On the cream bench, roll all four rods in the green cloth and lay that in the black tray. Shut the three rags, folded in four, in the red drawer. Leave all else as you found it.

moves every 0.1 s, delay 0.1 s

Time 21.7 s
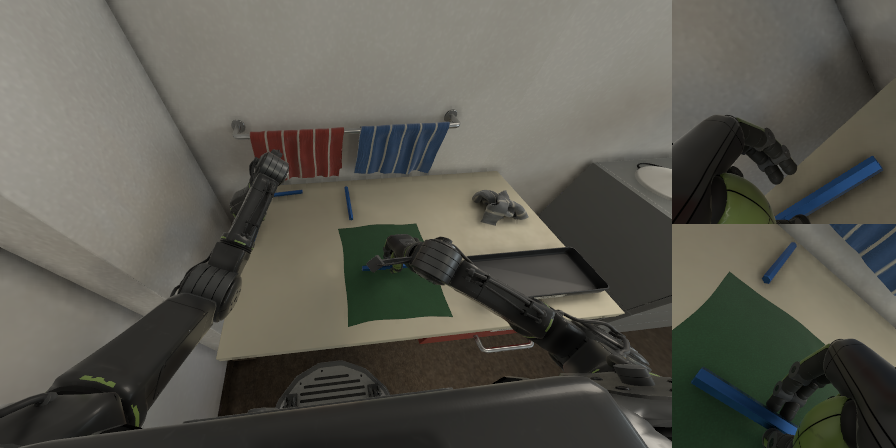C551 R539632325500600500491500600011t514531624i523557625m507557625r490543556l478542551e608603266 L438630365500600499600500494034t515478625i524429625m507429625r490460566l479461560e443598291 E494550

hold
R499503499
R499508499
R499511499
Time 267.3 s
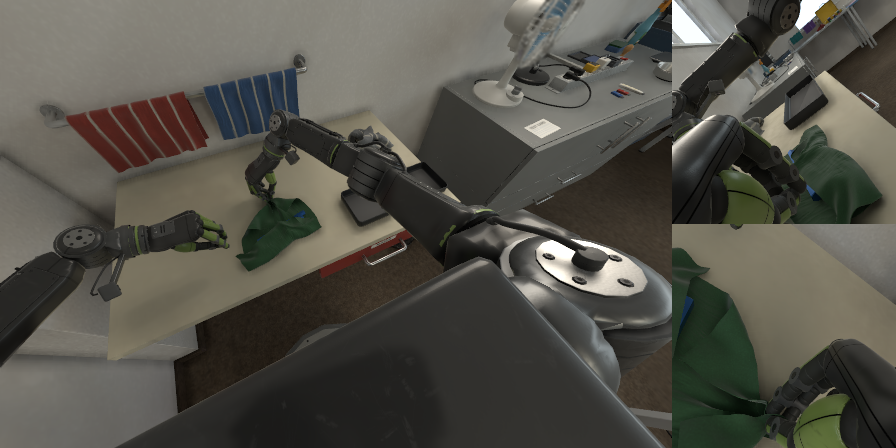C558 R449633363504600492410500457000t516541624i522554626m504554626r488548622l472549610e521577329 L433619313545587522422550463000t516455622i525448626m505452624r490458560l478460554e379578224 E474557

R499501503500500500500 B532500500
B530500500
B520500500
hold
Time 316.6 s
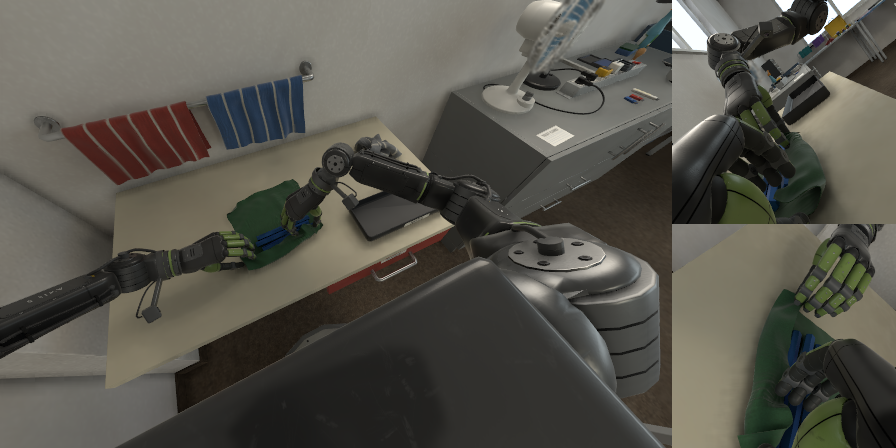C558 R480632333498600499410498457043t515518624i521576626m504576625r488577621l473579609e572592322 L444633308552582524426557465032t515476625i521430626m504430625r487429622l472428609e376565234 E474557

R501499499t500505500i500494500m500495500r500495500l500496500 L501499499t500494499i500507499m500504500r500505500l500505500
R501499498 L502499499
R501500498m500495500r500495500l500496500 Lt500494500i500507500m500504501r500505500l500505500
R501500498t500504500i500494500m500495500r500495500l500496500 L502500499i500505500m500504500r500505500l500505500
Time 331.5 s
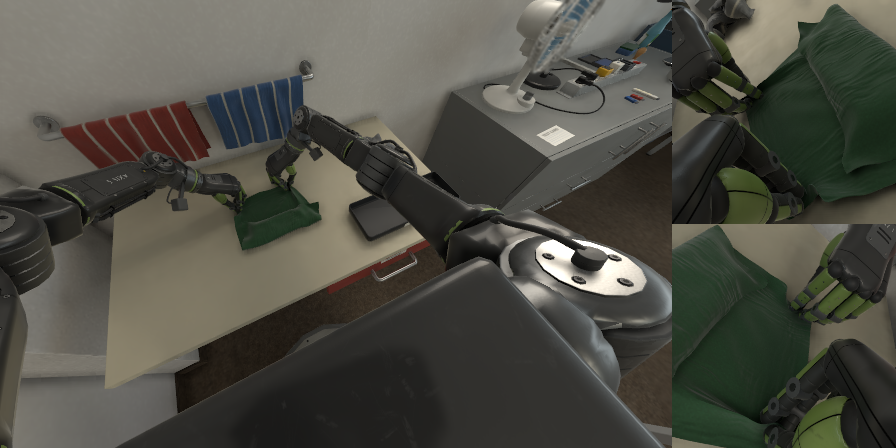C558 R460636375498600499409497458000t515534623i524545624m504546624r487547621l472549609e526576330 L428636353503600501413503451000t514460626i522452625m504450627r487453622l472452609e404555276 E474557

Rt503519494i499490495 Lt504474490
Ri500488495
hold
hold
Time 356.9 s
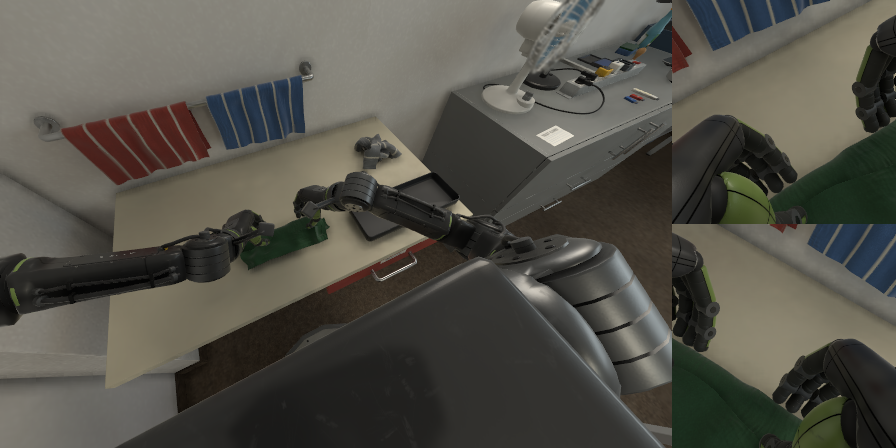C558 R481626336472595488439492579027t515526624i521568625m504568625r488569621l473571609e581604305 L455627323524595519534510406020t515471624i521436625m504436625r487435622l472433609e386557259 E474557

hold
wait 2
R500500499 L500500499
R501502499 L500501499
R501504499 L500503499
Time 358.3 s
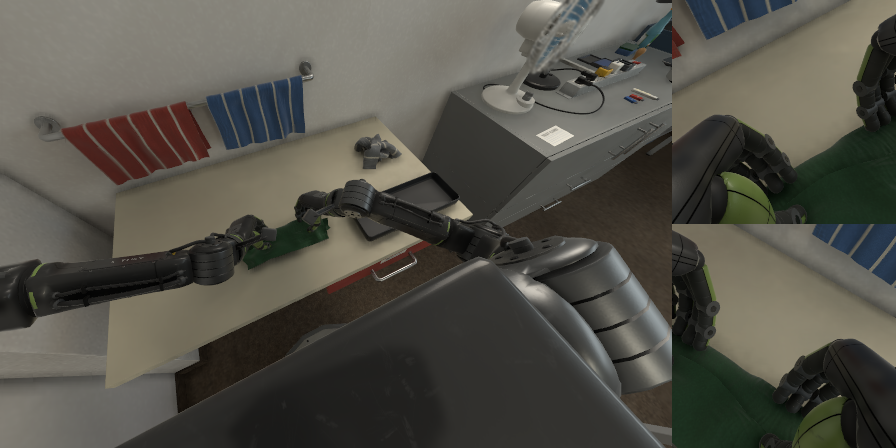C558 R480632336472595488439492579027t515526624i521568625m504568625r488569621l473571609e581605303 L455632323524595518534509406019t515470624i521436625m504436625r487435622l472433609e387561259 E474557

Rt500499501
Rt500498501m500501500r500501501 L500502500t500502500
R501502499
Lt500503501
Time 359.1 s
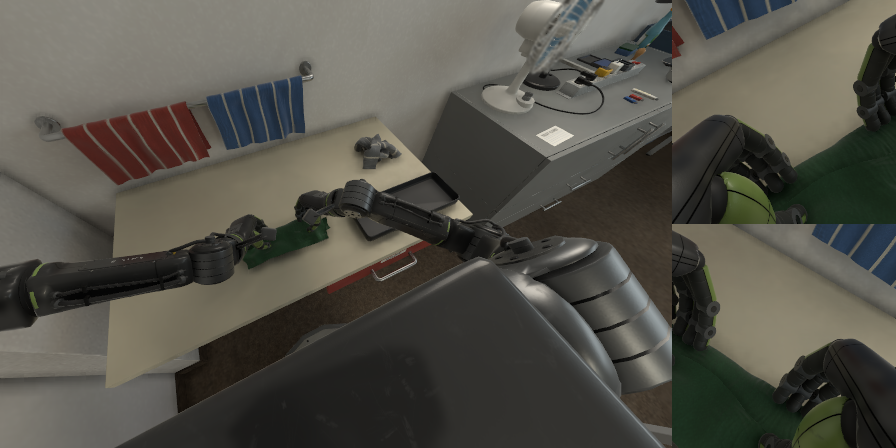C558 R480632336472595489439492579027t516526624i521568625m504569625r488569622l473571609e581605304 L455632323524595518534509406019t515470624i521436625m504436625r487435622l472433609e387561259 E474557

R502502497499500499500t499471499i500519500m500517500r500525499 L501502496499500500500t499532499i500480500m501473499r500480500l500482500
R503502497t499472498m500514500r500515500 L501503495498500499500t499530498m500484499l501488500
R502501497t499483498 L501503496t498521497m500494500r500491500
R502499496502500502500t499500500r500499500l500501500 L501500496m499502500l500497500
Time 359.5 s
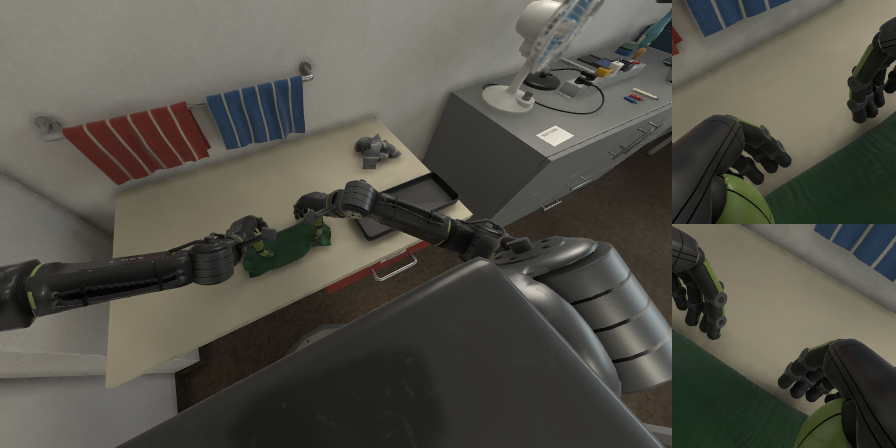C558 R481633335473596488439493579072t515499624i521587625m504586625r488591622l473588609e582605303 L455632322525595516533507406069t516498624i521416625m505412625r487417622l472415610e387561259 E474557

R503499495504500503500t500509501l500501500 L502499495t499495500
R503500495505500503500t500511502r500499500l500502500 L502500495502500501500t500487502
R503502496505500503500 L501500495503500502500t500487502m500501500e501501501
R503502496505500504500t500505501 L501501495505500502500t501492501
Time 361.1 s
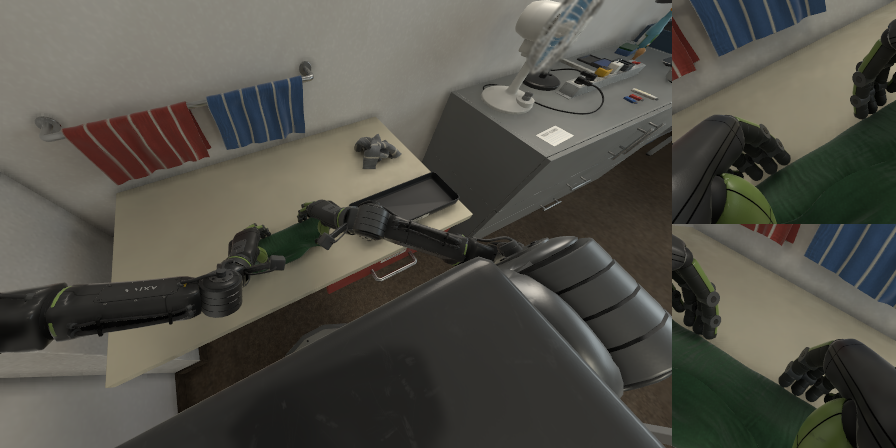C558 R484634332463593501440475576061t516509624i521585625m504586625r488586622l473586610e590606294 L457634318519592533532526409056t516488625i521418625m504417625r487417622l472415610e387568256 E474557

R502499497506500504500t499511500i500488500m500488500r500488500 L501500496508499503500t499490500i500511500m500511500r500511500l500509499e503508500
R502499496505500504500t500509500i500495500m500502500r500495500l499493499 L502500496507500502500t499494499i500503499m500502499r500505500l500506500e503506501
R502500496505500504500t500502500i500495500r500495500l499497500 L501499497505500502500t500480496i500509498m500506498r500504500l500505500e502507499
R503500496504500503500t500503500r500495500l500496500 L501500496505500502500t502467490i500515496m501510497r500504500l500505500
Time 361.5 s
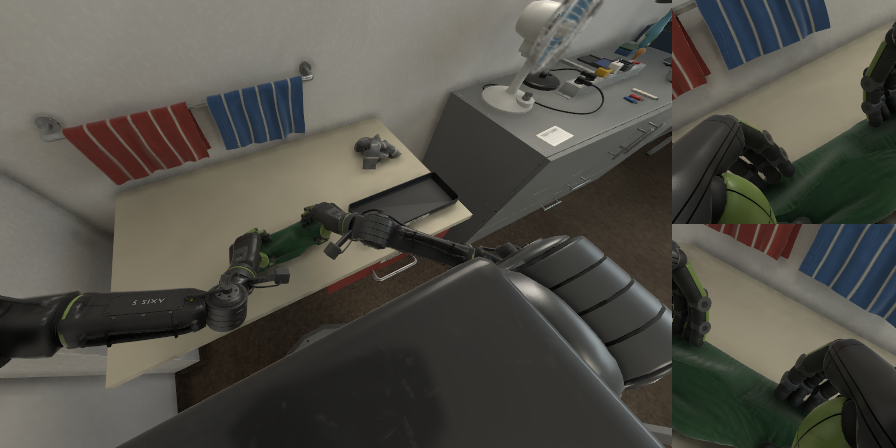C558 R485634331457590508442466574039t515520624i521572625m504577626r488575622l473576609e592607289 L458633316516589542532536412037t516480624i521429625m504426626r487429622l472427609e388571256 E474557

R502499496504500503500t500499500i501500500m500498500l500497500 L501500496505500502500t502468489i499516496
R502500497504500503500t501512498i500495499m500493499 L501500496504500502500t502481493m500509498r500505500l500505500
R502500496504500503500t502525493i500488497m500489498r500497500l500497500 L502500497504500501500t500498501i500505500m500505500r500507500l500507500
R503500496504500503500t503534488i499482495m500488497l500498500 L502500496505500501500t500505503i500502500m500503500
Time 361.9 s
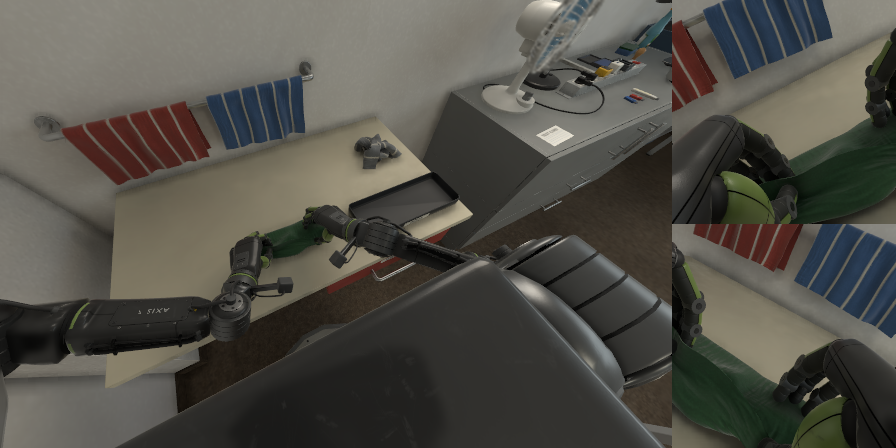C558 R486634329453587513444459571032t516526624i521568625m504576625r488570622l473572609e595607284 L458633315513587548531542415001t517454618i520440623m504436623r487434622l472432609e389575255 E474557

R503499496504500504500t502523491r500496500l500496500 L501500496505500502500t499508504i500502501m500503501r500506500l500505500
R502500496505500504500t500507498i500494499m500495500r500495500l500495500 L501500496505500502500t499508504i500501501r500505500l500504500
R502501496505500503500t499494504i500498501m500499501r500494500l500494500 L501501496504500502500t499507503i500499501
R502501497503500502500t499490505i500500501r500495500l500495500 L501500497503500501500t499505502r500503500l501503500
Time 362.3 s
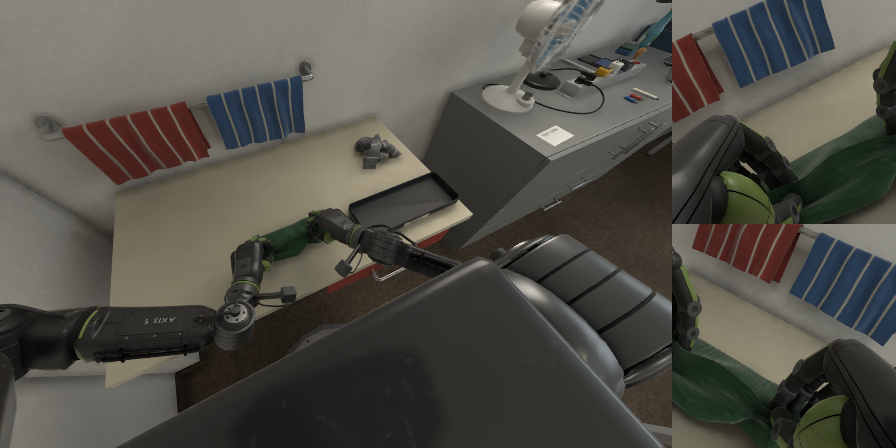C558 R486634328448583519446451568000t517547617i521559623m504566623r488565622l473567609e596608277 L459634314511583554530549418007t516462622i521441624m504439624r487441622l472439609e390578254 E474557

R501500498499500500500t499491504m500500501r500496500l500496500 L500500499499500499500m500501500r500503499l501503500e500497502
R499500500496500497500t499493503i500501501r500496500l500496500 L499501500495500498500t500503501i500499501
R498501502494500495500t499494502i500501501e499495519 L499501501493500498500l500501500
R499501501494500495500 L499501501493500497500t500503501r500502500
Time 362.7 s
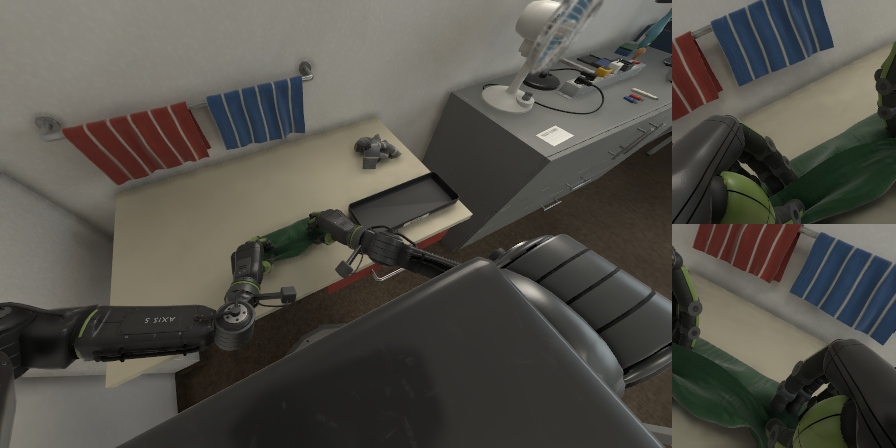C558 R487634328450585517445453569010t516538622i521559624m504566624r488560622l473562609e596608277 L459634314512585551530546417011t515465623i521440625m504439625r487442622l473442609e390577255 E474557

R499501500t499497501 L499501500495500498500l500501500
Rt500497501m500500501 Lm500500501
Ri500501500
Rt500498501 L500501500r500502499
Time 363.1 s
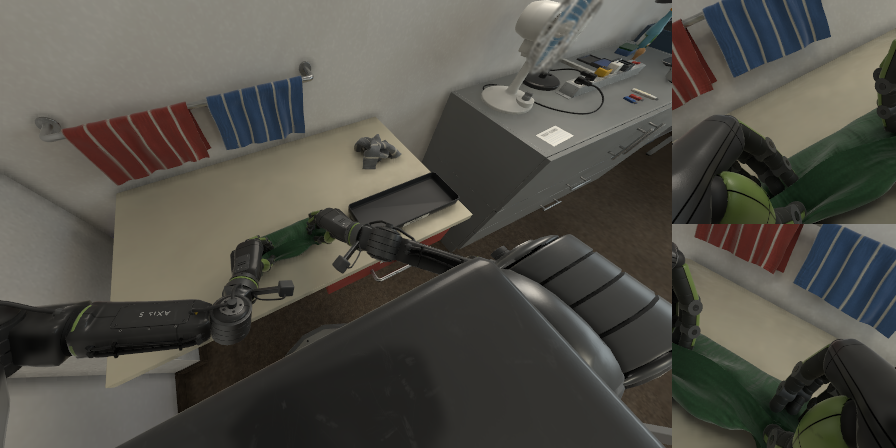C558 R487634328452587514444458571014t515534624i521559625m504566624r488560622l473561609e596607281 L459634314514587547531541414013t516467624i521440625m504439625r487443622l473443609e389575255 E474557

Rr500499499l500499500
Lr500503499
hold
Rr500499500
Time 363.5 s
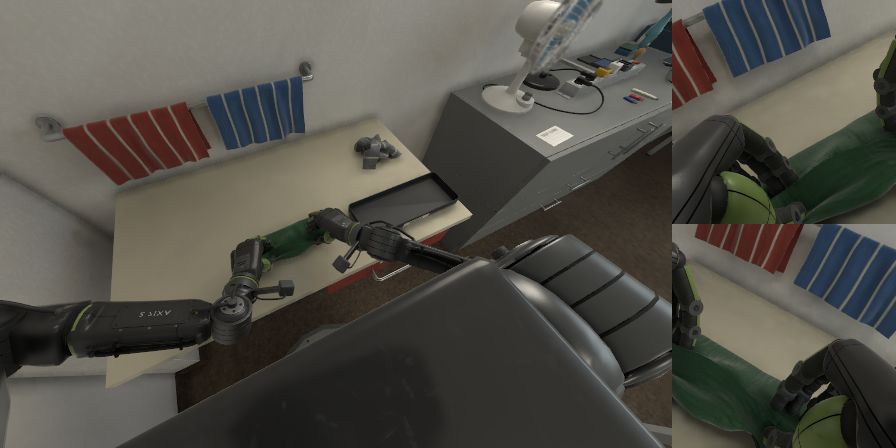C558 R487634328452587514444458571016t515532624i521560625m504566625r488559621l473560609e596607281 L459634314514587547531541414013t516467624i521440625m504440625r487443622l473443609e389575255 E474557

Lr501502500
R500502500499500499500t500495500i501505501m500504501r500504501l499505501 Lt499504501i501496501m500495501r500496501l499495501
Rt500485501i501516502m500511502r500511501l498515502 Lt499515501i501485501m500485501r500486501l498484502
Rt500477500i500523501m500514501r500524500l499521501 Lt500523500i500479500m500477500r500474500l499477501
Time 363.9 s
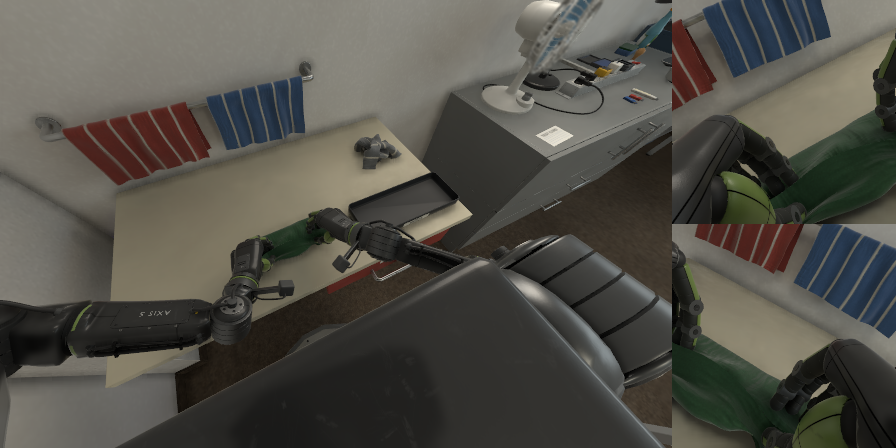C558 R487634328453587514444458571020t515530624i521563625m504567625r488561622l472563610e596607282 L459634314514587547531541414016t515469625i521438626m504438625r487442622l472440610e389575255 E474557

Rt500479500i500521500m500517500r500520500l500521499 L499501500499500499500t500521499i500479499m500481500r501478500l499477500
R498501501498500498500t499479499m500513499l501515498 L499501501497500499500t500519499i500486499m500485499r501486499l500483498
R498502501496500497500t499480499i500505499m500507499r500509499l501509498 L499502502495500498500t499518499m500493500r500491499l502490498
R498503502495500496500t498480499 L499502503495500498500t498518499m500497500
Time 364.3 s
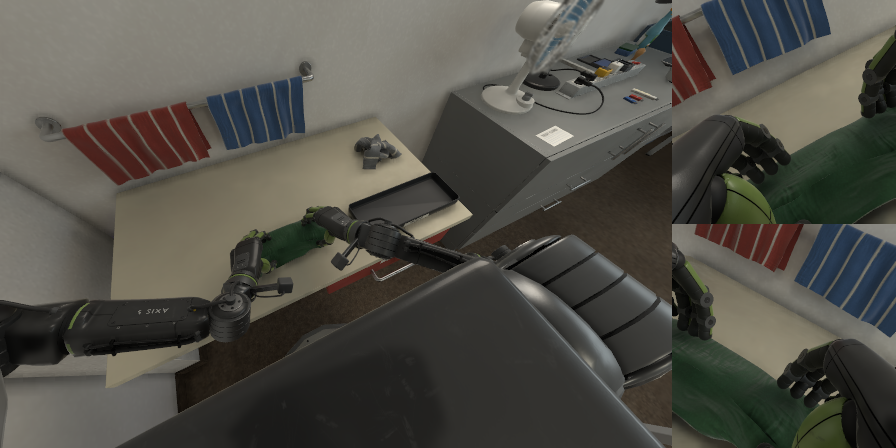C558 R486634329454588512443460572054t516516624i521586626m504586625r488582622l472587610e596607283 L458634314515588544531538413054t516484624i521415625m504415625r488418622l471414610e389575255 E474557

R498503502495500496500t498482499r500504499 L499502503495500498500t498517499l501496499
R498503502496500497500t498483499r500501500 L499502503495500499500t498516499
R498504501496500497500t497485499 L498502503496500499500l500499500
R498504501497500497500 L498502502496500499500
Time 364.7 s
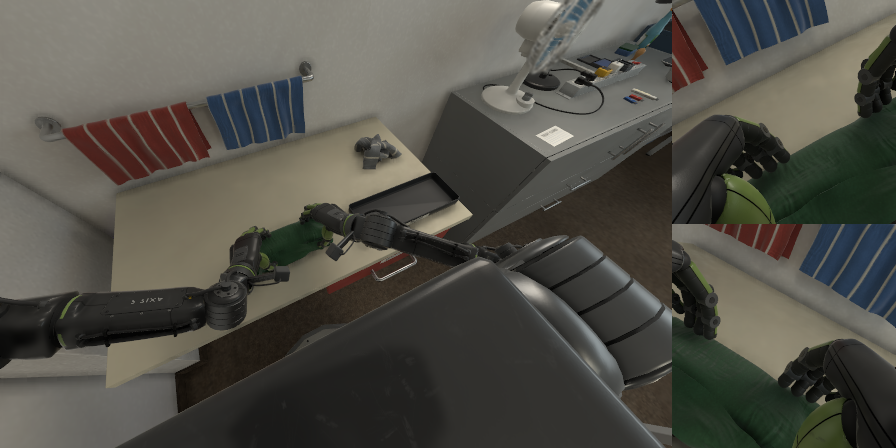C558 R485633330458591506441468574065t516507624i521586625m504586625r488587621l472589609e594606289 L458634316517591538532531411066t516494623i521413625m504413625r487413622l473410609e388572255 E474557

R498504502497500497500 L498502502496500499500t497509500
R498504502497500498500 L499502502497500499500t497507500e499494503
R498503501498500498500t496491499 L499502502498500499500
R499503501498500498500t496494499 L499502502498500500500t497503499
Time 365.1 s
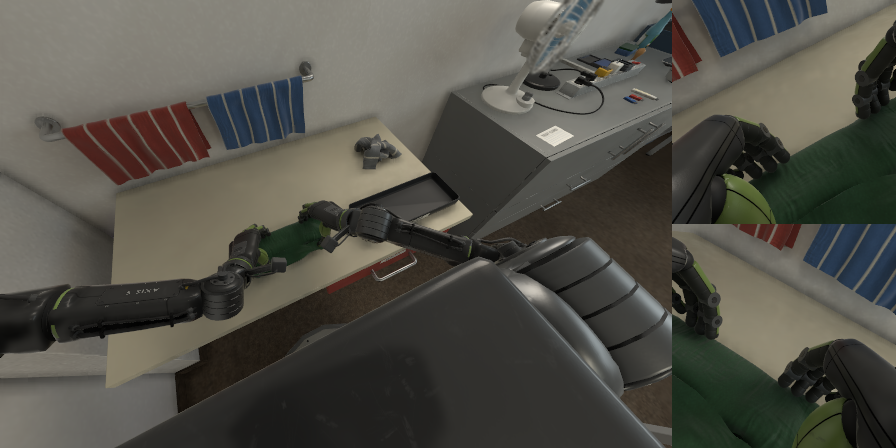C558 R484634331462592502440474576069t516502624i521586625m504586625r488587622l472589609e591606293 L458634317520592533533525409071t516499624i521413625m504413625r487413622l473412609e388569256 E474557

R499503502t496495499 L498502502498500500500t497502500
R499503501499501499500t496498499 L498501502t497500500
Rt496501499 Lt497497500
R500502500t496503499 L499501500t496495500
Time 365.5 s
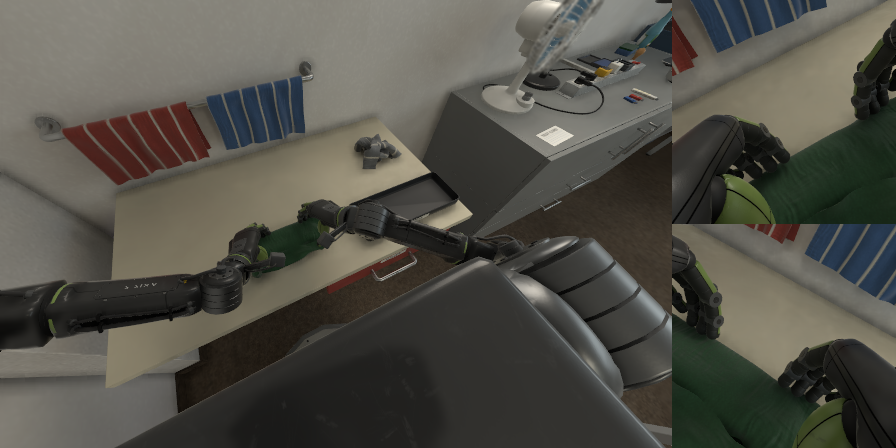C558 R484634332464593500440477577072t515500623i521586625m504586625r488587622l472589609e590606295 L457634318520593530533523408072t516501624i521413625m504413625r487413622l473412609e387568257 E474557

Rt499505501i500497500m500498500r500493500l500493500 Lt497494500
Rt500514502i500493500m500496500 Lt497494500
Rt500511502i500494500l500494500 Lt498495500
Rt500512501i500495500m500496500r500495500l500497500 Lt499495500
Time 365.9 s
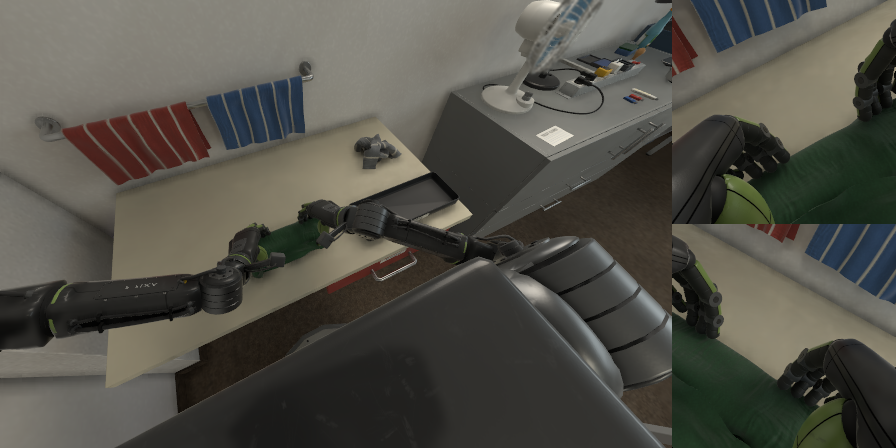C558 R484634332464593500440477577061t515507624i521582625m504584625r488583622l473583609e589606295 L457634318520593530533523408067t514495624i521413625m504413625r487413622l473412609e387568257 E474557

Rt501508500i500495500m500495500r500494500l500496500
Ri500495500m500495500r500493500l500495500
Rt500503499i500496500m500494500r500492500l500494500 L500500499500500500500t500498500
Ri500497500m500494500r500491500l500494500
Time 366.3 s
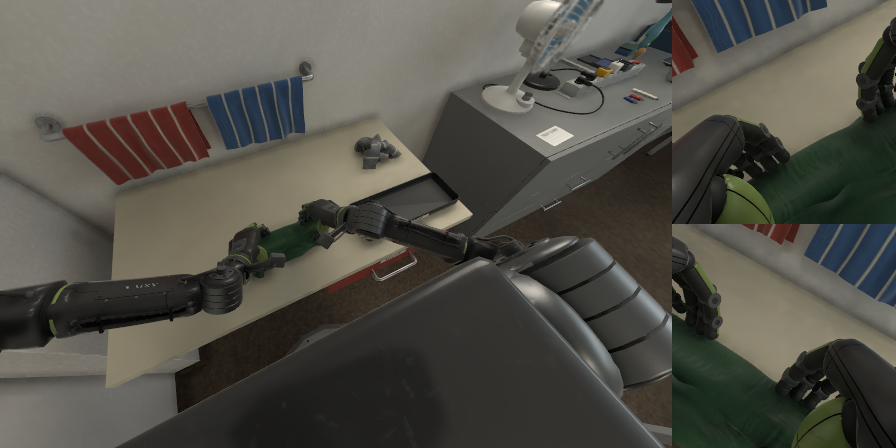C558 R484634332463593501440476576048t516515625i521576625m504581625r488579622l473578609e590606294 L457634318520593531533523408064t514492624i521413625m504413625r487413622l473412609e388568257 E474557

Rm500495500r500499500l500495500
Rt500501500i500498500m500496500r500499500l500496500 Lt501501501
hold
Lt501502500
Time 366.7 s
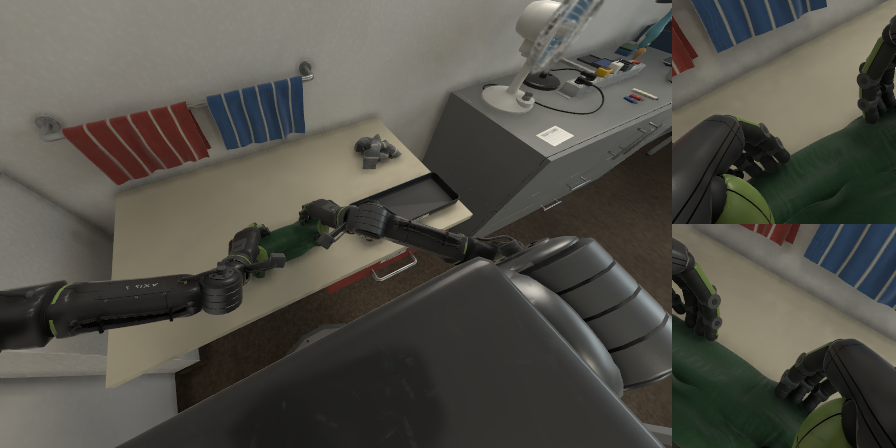C558 R484634332463593501440476576045t515515624i521573625m504577625r488578622l473572609e590606294 L457634318520593531533523408063t514491624i521413625m504413625r487413622l473412609e387568257 E474557

Rm500496500l500499500 L500500500t501502500
Lt501503500
Rt499500500l500499500 Lt501502500
Lt501502500
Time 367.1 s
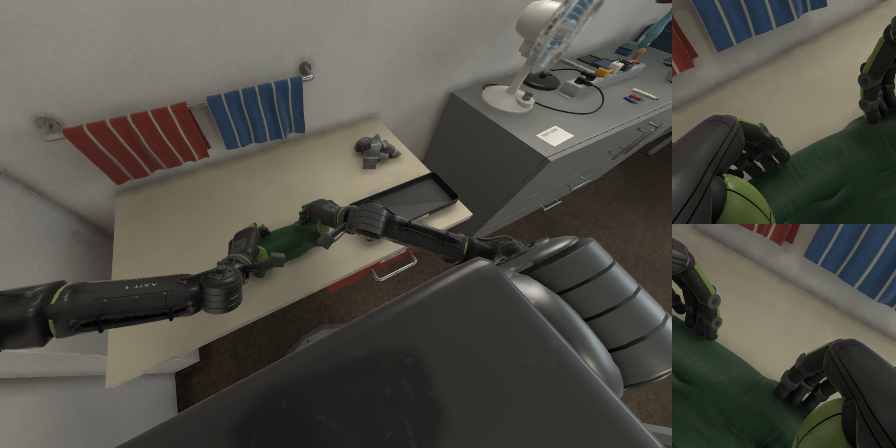C558 R484634332463593501440476576045t515515624i521573625m504576625r488577622l473571609e590606294 L457634318520593530533523408064t515492625i521413625m504413625r487413622l473412609e387568257 E474557

Lt501502500
hold
Rt500501500 Lt501502500
hold
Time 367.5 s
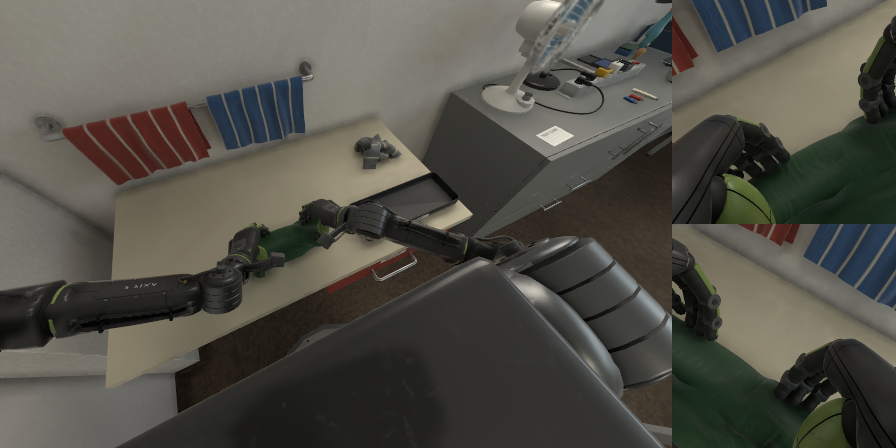C558 R484633332463593501440476576045t515515624i521573625m504576625r488577622l473570609e590606294 L457634318520593530533523408064t515492624i521413625m504414625r487413622l473412609e387568257 E474557

Lt501503500
hold
Lt500502500
hold
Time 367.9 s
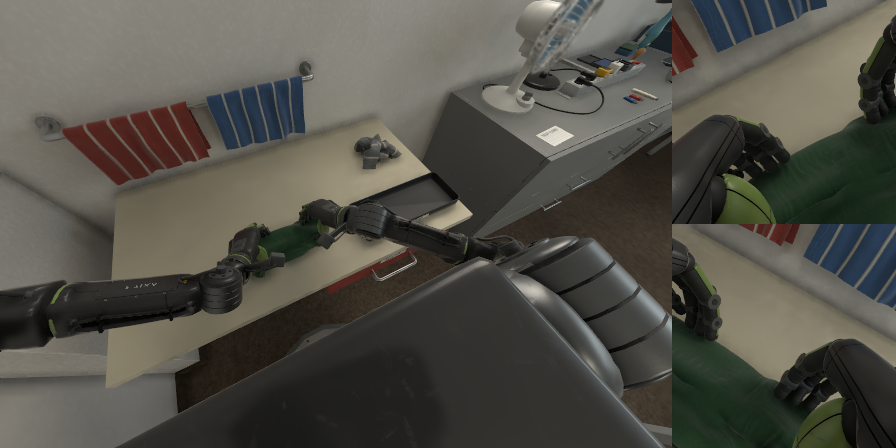C558 R484633332463593501440476576044t515515624i521573625m504576625r488577622l473570609e590606294 L457634318520593530533523408065t516493625i521413625m504414625r487413622l473412609e387568257 E474557

hold
Rl500499500 Lt499502500
hold
hold
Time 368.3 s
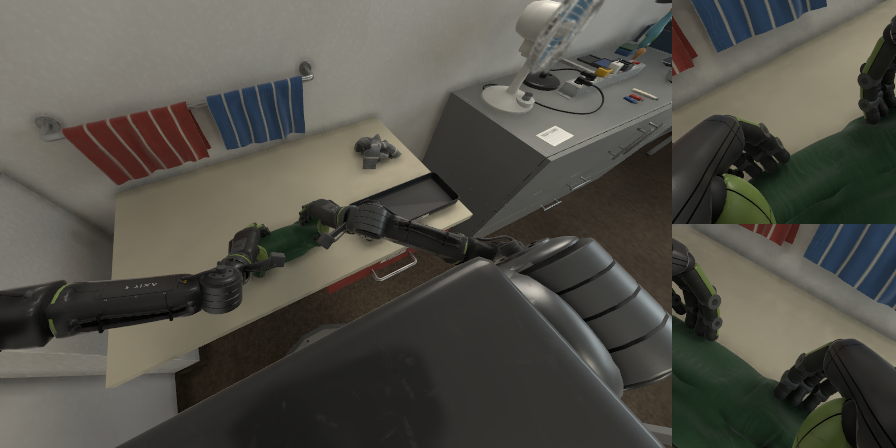C558 R484633332463593501440476576044t515515624i521573625m504575625r488577622l473570609e590606294 L457634318520593530533523408065t516493625i521413625m504414625r487413622l473412609e387568257 E474557

hold
Lt499501499
Lt499507499i500495500m500495500r500495500l499495498
R502503496498500499500t500495501i500506502m499504502r499505501l499507501 L501500497499500500500t499520498i500484500m500483500r500485500l499487495
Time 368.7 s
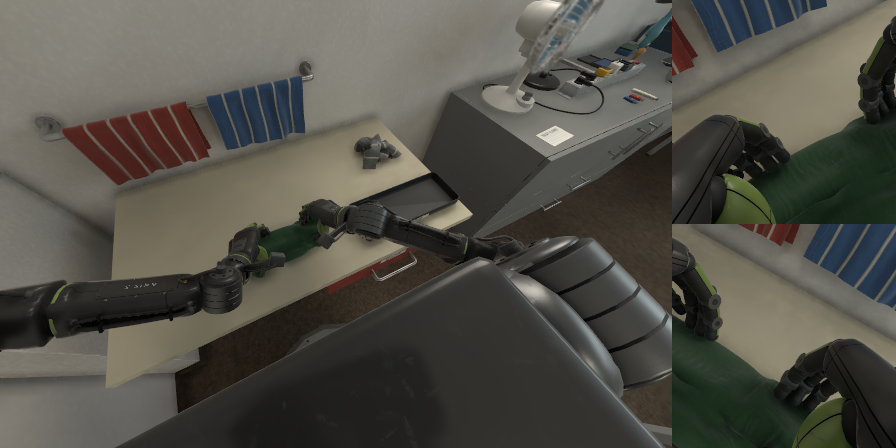C558 R484633332463593501440476576044t515515624i521573625m504575625r488577622l473570609e590606294 L457634318520593530533523408065t516493624i521413625m504413625r487413622l473412609e387568257 E474557

R504503494497500498500t500484501i500516502m499518502r499515501l499520499 L502500495498500499500t499524497m500482500l500488495
R504503494497500498500t501479500i500526500m500523501r500521500l499528496 L502501495498500499500t499523495i500491500
R502503496497500498500t500479498i500525497m500524499r500518499 L501501496498500500500t499514494i500496499r500494500l499493496
R502502497t500486497i500516497m500518498r500513499l501513495 L501500496498500500500t499507496l499496498
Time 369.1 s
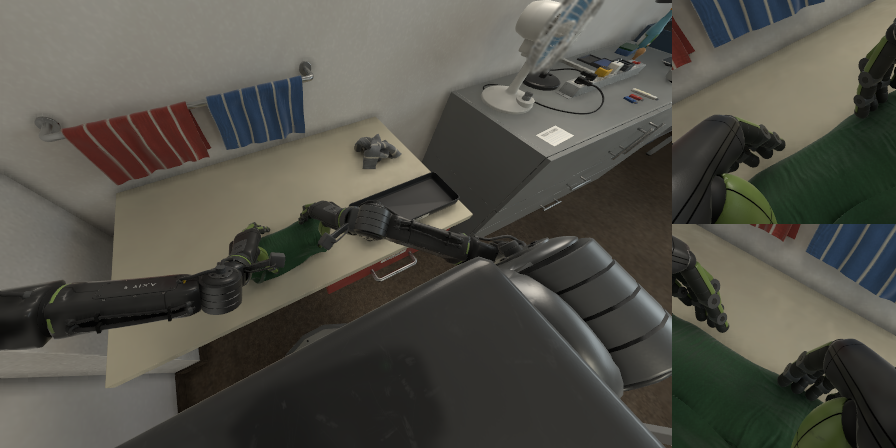C558 R485634330465594498440479577078t516501626i521593627m504594627r487594623l471593608e590606294 L458634316521594528533520408096t516516621i521397625m504395626r487398622l473400605e387568257 E474557

R502502496499500499500t499488497m500508499r500508499l500507496 L501499497t499501499
R502501496499500499500t498491497l500505497 L501498497499500499500t501493504
R502501496499500499500m500499500l500503499 L502498496t500491505
R502500496499500499500t498495498m500499500r500501500l501499501 L501499496t501492504
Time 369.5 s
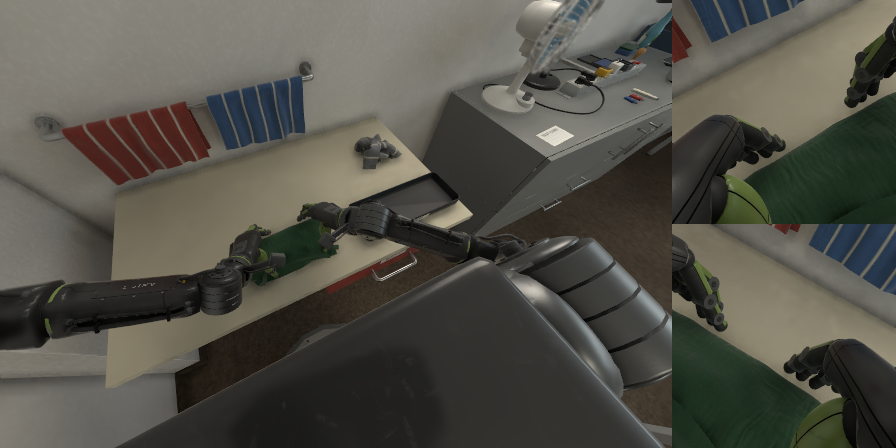C558 R486634329467594496439482577096t516488623i521604624m504606625r487604622l472603603e591605294 L458634315522594525533517407096t515517621i521398626m504395625r487394622l472397603e387567257 E474557

R502500496l500499501 L501499496499500500500t500496502
R502500497500500500500t499498499l500501500 L501499496
R502499497499500500500t499500499 L501499497499500500500
Rt499501500
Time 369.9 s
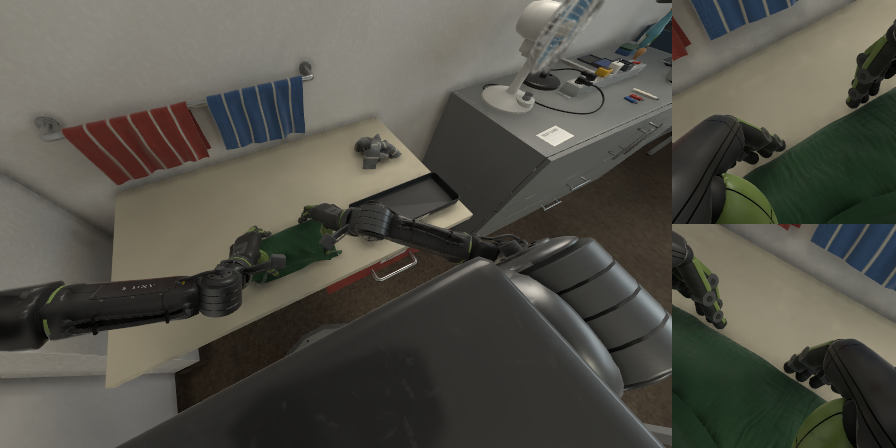C558 R487634328467594495439483578096t515486622i521604624m504605625r487605622l472602603e591605294 L459634314522595524533516407096t515511623i521398626m504395625r487394622l472397603e387567256 E474557

Rt499501500
Rt500503502
Rt501503502 L500499499
hold
